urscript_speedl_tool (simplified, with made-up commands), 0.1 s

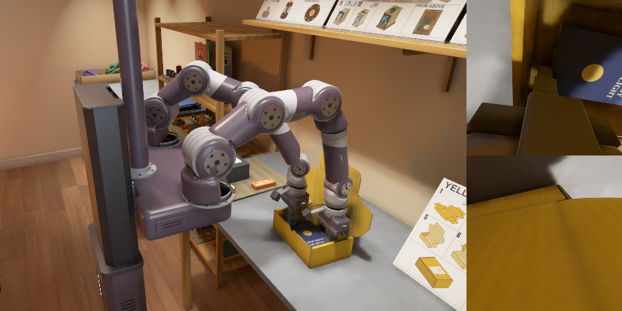R 315 722 946, 2 100 -1, 37 -1 -93, 0. L 214 726 1081, -3 100 1, 38 2 -93, 0. Base. Camera 756, 1 40 92, 100 -2 0

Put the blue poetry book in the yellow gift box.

right: speedl(in_tool([0.004, -0.003, 0.038, 0.00, 0.00, 0.00]), a=5)
right: rq_move(255)
left: speedl(in_tool([-0.007, -0.005, 0.044, 0.00, 0.00, 0.00]), a=5)
left: rq_move(254)
set_base([0.000, 0.000, 0.00])
